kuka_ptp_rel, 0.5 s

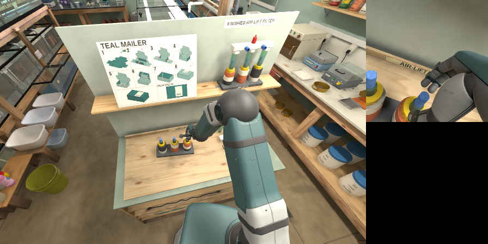R joints -28 44 115 -19 24, 533 287 1047, -4 26 -97, 99 16 0, 42, tips 15 18 124, 21 75 125, 4 75 125. Torso joints 860. Base. Head 14 49. Camera 16 191 1808, 63 15 -76, 23 -97 0

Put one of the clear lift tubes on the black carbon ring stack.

PTP_REL {A1 6.98, A2 -2.56, A3 -4.05, A4 7.29, A5 -5.83}
GRIP(42.7)
